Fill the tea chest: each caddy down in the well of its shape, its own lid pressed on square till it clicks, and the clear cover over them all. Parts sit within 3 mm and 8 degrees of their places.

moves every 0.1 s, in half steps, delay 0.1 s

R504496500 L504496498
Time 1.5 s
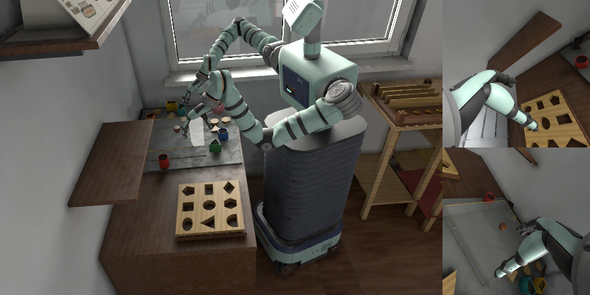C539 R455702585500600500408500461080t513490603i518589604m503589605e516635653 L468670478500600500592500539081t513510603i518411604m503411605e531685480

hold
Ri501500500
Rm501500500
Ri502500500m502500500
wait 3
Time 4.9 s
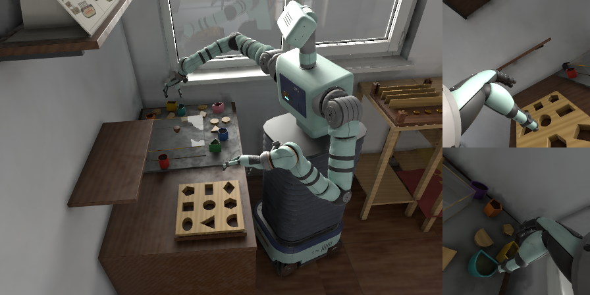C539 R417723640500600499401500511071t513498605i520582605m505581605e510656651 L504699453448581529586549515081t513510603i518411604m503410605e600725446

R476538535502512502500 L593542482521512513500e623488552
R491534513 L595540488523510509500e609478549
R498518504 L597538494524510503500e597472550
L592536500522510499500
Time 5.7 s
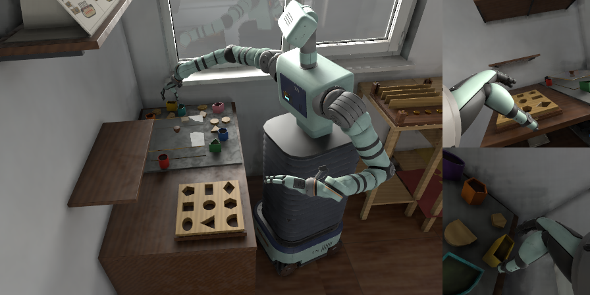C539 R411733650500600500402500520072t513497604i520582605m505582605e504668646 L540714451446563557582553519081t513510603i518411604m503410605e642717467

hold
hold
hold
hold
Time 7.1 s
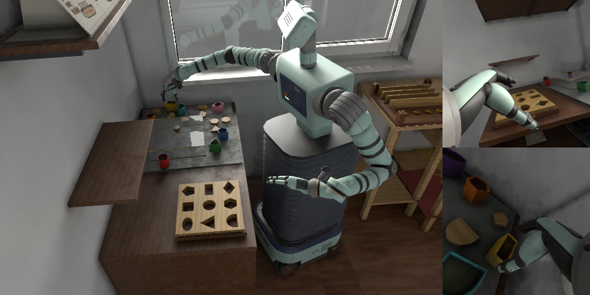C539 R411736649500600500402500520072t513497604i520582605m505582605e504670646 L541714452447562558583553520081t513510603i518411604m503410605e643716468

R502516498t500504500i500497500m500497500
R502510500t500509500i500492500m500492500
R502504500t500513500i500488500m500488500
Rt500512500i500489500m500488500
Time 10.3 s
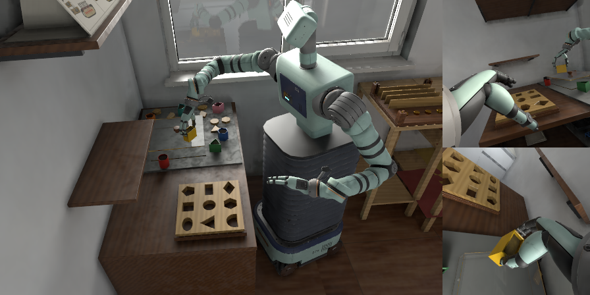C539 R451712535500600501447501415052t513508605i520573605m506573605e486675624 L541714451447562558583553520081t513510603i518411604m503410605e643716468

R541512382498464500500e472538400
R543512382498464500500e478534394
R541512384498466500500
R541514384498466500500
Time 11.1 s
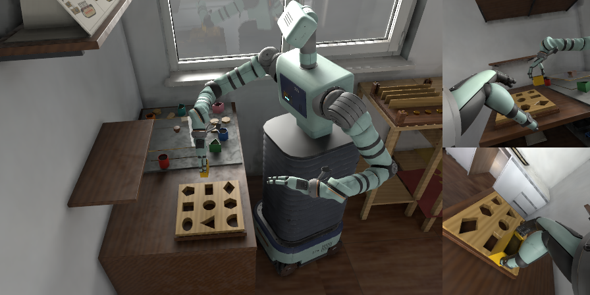C539 R469720484500600501498501400052t513508605i520573605m506573605e479685578 L541714451447562558583553520081t513510603i518411604m503410605e643716468

R507526480498494502500
R502516494
R500504502
hold
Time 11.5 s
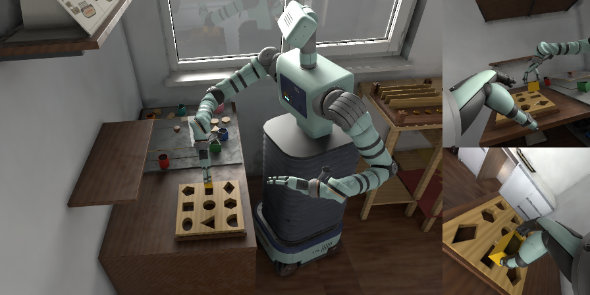C539 R472725477500600500505500400052t513508605i520573605m506573605e481688571 L542714451447562558583553520081t513510603i518411604m503410605e643716468

hold
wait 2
R500498504
hold
hold
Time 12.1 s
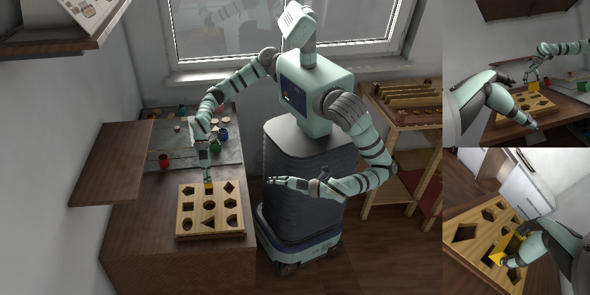C539 R472726477500600500505500400052t513508605i520573605m506573605e481688572 L542714451447562558583553520081t513510603i518411604m503410605e643716468

hold
R500504502
R500512502500498500500
R500518502
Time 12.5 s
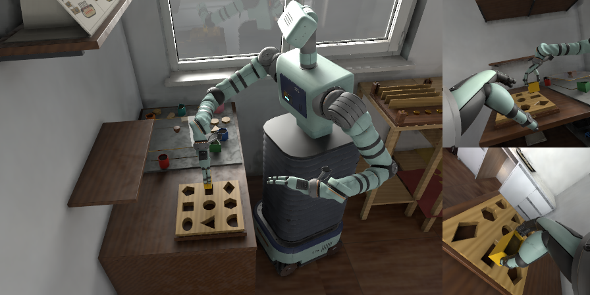C539 R471727477500600500505500400052t513508605i520573605m506573605e482688572 L542714451447562558583553520081t513510603i518411604m503410605e643716468

R500522502
R502524502
R502524502
R502518502
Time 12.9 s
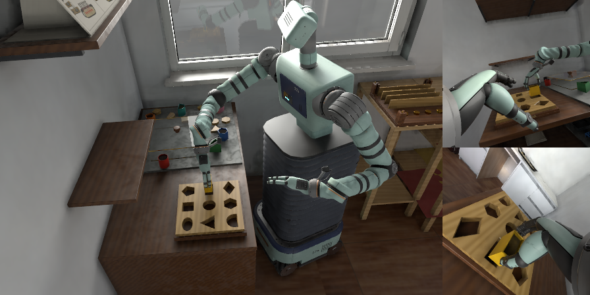C539 R471733477500600500506500400052t513508605i520573605m506573605e483691571 L542714451447562558583553520081t513510603i518411604m503410605e643716468

R500512502
R500510502
R502508502
hold
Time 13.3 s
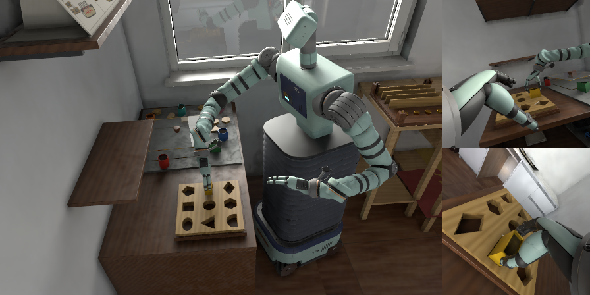C539 R471736477500600500506500400052t513508605i520573605m506573605e484693571 L542714451447562558583553520081t513510603i518411604m503410605e643716468

R502498502
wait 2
R502502502
R502506502
R500508502
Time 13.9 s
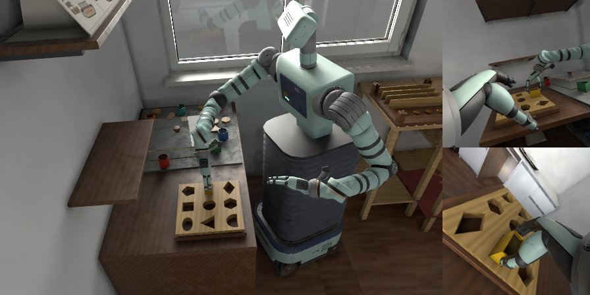C539 R471737477500600500506500400052t513508605i520573605m506573605e485694571 L542714451447562558583553520081t513510603i518411604m503410605e643716468

R500508502
R502506502
R502504502t500519498i500490500m499490499
Rt500507500i500497500m500497500
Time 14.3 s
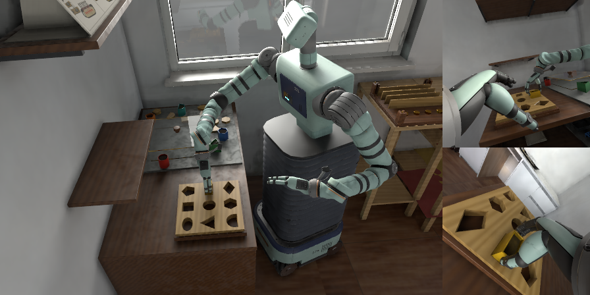C539 R471740477500600500506500400052t513508605i520573605m506573605e485695571 L542714451447562558583553520081t513510603i518411604m503410605e643716468

Rt500499500i500501500m500501500
R500496502t500499500i500501500m500501500
Rt500499500i500502500m500502500
Rt500498500i500502500m500502500
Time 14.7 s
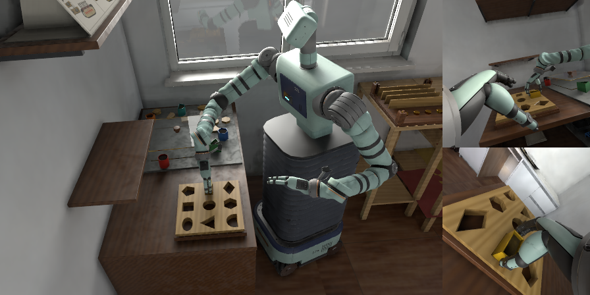C539 R471740477500600500506500400056t513505605i520574605m506574605e485695571 L542714451447562558583553520081t513510603i518411604m503410605e643716468

Rt500493500i500505500m500505500
Rt500492500i500507500m500507500
Ri500504500m500504500
Rt500498500
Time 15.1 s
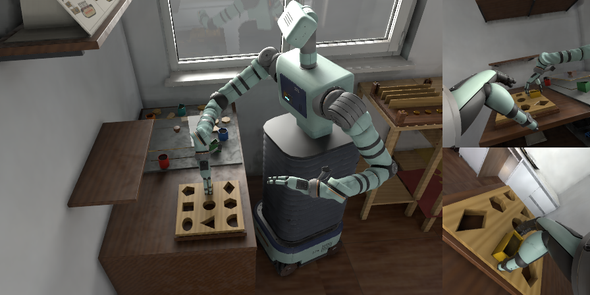C539 R471740477500600500506500400069t513498605i520581605m506580606e485695571 L542714451447562558583553520081t513510603i518411604m503410605e643716468

hold
R502496502
R502494502
hold
R500490502
R500476502
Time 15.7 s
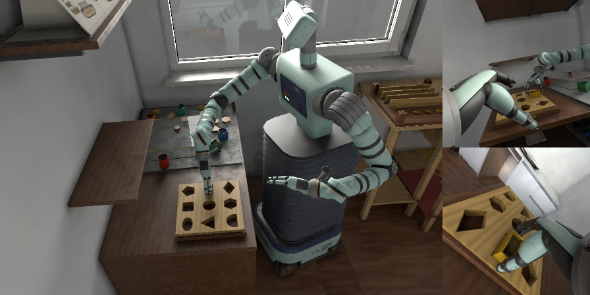C539 R471740477500600500506500400070t513497605i520581605m506581606e485695571 L542714451447562558583553520081t513510603i518411604m503410605e643716468

R502460508500498500500
R506452532500488500500
R508452561500478500500t500501500i500498500m500498500
R512462591500468500500t500502500m500499500
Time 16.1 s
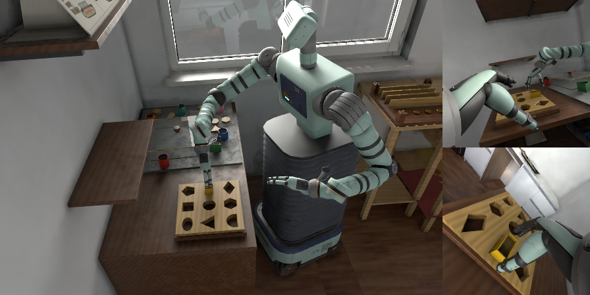C539 R472731482499600500512500401070t513498605i520581605m506581606e483692574 L542714451447561558583553520081t513510603i518411604m503410605e643716468

R515474613500460498500t500511501i499495501m500495500
R515480621500456498500t499500500i500499500m500499500e500494592
R514486623502454498500t500508500i499495500m500495499
R514492623502454498500t500496499i500502500m500502500
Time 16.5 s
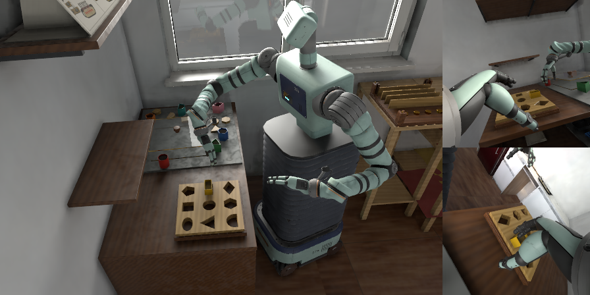C539 R474726506499600499541500409062t513503605i520577606m506577606e481689594 L542714451447562558583553520081t513510603i518411604m503410605e643716468

R516496623502454498500t500497499m500502500
R517500621502454496500
R515506617502456496500
R512512603502462498500
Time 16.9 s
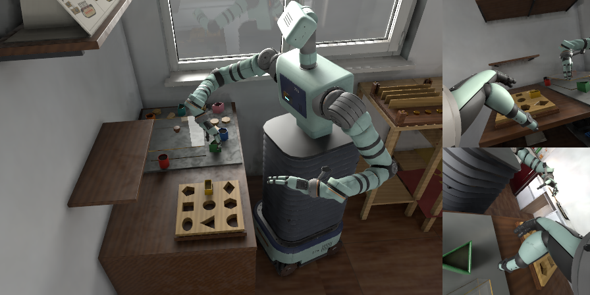C539 R477726533499600499569500428066t513500604i520579606m506579605e484685613 L542714451447562558583553520081t513510603i518411604m503410605e643716467

R511518583502470498500
R507526551502480498500
R505528524
R504518508502496500500
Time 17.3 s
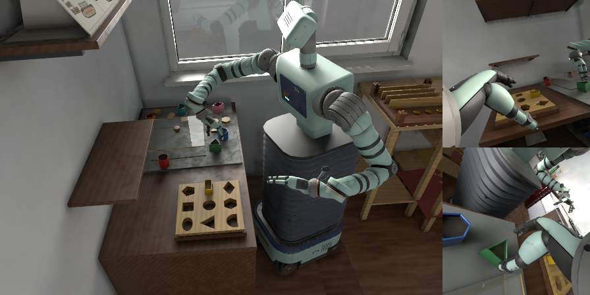C539 R478731548500600499582500442066t513500604i520579606m506579605e489683624 L542714452447562558583553520081t513510603i518411604m503410605e643716467

R502504502
hold
hold
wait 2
R502498498
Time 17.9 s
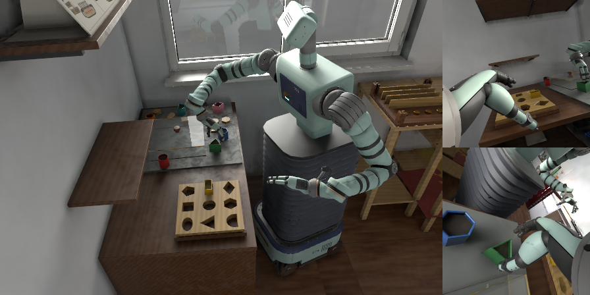C539 R479733548500600500582500443066t513500604i520579606m506579605e489684624 L541714451447562558583553520081t513510603i518411604m503410605e643716467

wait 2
R502496500
hold
R502498500
R502506500
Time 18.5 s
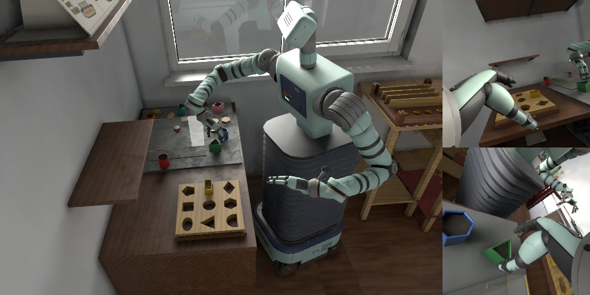C539 R479733548500600500582500443066t513500604i520579606m506579605e489684624 L541714451447562558583553520081t513510603i518411604m503410605e643716467

R502512500
R500518502
R500524502
R502522500
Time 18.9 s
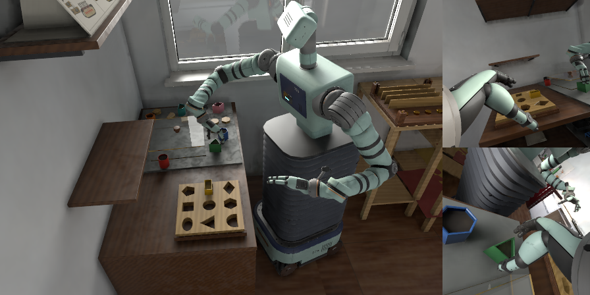C539 R479736548500600500582500443066t513500604i520579606m506579605e490686623 L541714451447562558583553520081t513510603i518411604m503410605e643716467

R502518500t500503500m500497500
R502510500t500509500i500494499m500492500
R502504500t500512500i500490499m500488500
Rt500512500i500490500m500488500
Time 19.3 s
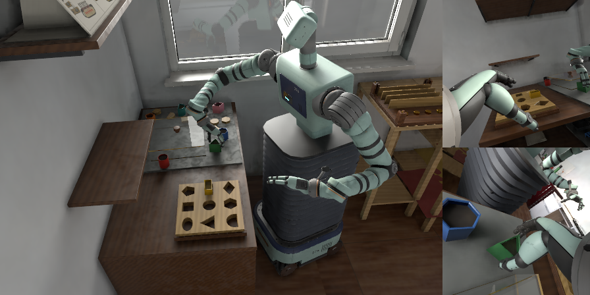C539 R479740548500600500582500443057t513505604i520575606m506574605e491689622 L541714451447562558583553520081t513510603i518411604m503410605e643716467

Rt500511500i500489500m500488500
Rt500510500i500488500m500489500
Rt500502500i500499500m500499500
Rt501511498i499498499m500496498
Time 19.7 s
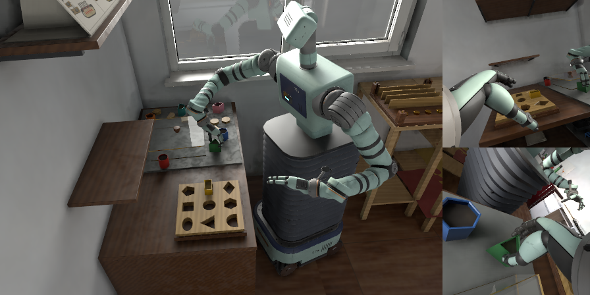C539 R479740548500600500582500443038t513513605i521564606m505563606e491689622 L541714451447562558583553520081t513510603i518411604m503410605e643716467

Rt502521495i499494498m500492496
Rt502523494i498490498m500489496
Rt501524494i498486498m500487496
R502494500m500486496
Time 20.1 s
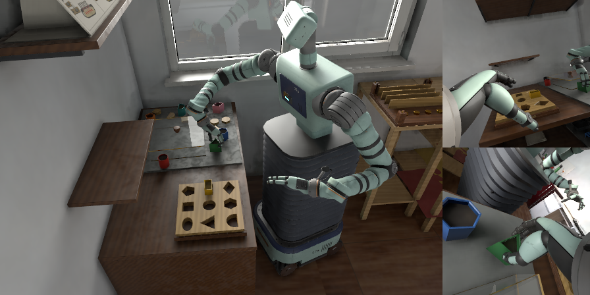C539 R479741548500600500582500443035t514516604i521566605m505563605e491689622 L541714451447562558583553520081t513510603i518411604m503410605e643716467

R502478500i498486498
R502456502m500487496
R502434502
R502420500
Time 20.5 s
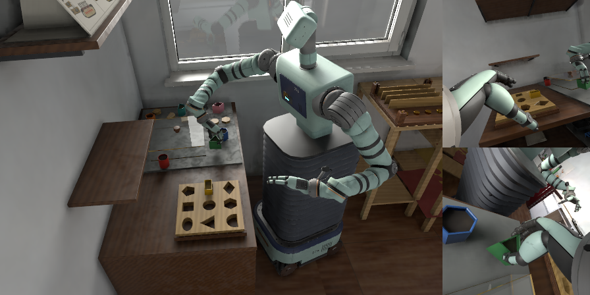C539 R479734548500600500582500443034t513516604i521564605m504561605e490686623 L541714451447562558583553520081t513510603i518411604m503410605e643716467

R502416500
R502422500e488464503
R500438500
R500458500
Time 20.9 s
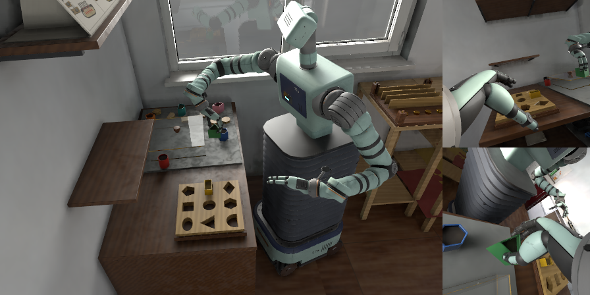C539 R479717548499600500582500443034t513516604i521564605m504561605e487677625 L541714451447562558583553520081t513510603i518411604m503410605e643716467

R502478500
R502492500
hold
hold
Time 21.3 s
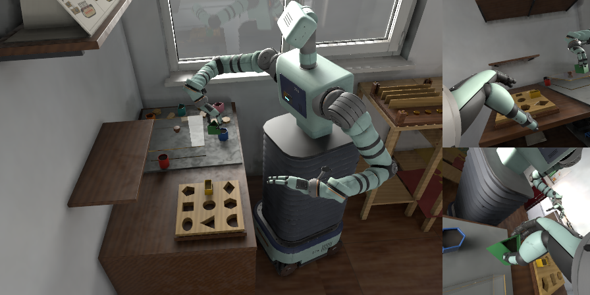C539 R479713548500600500582500443034t513516604i521564605m504561605e486674625 L541714451447562558583553520081t513510603i518411604m503410605e643716467

B500500501
B501501509
B501504523
B502507537
B503509550
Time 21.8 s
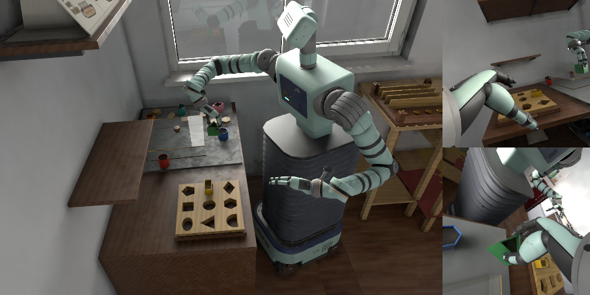C539 R478714544500600500584500446034t513516604i521564605m504561605e483674621 L544714450445562556582553522081t513510603i518411604m503410605e645716469

B504510561
B504511567
B504512568
B503512566
